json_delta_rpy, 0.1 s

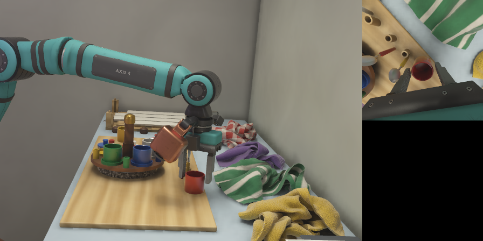R 860 -254 55, 0 0 -100, 91 -42 0, 62. Camera 797 -1296 428, 2 98 -22, 100 0 7

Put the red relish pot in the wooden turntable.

{"arm": {"position": {"x": 0.3, "y": 0.3, "z": 0.0}, "grip": 0.20}}
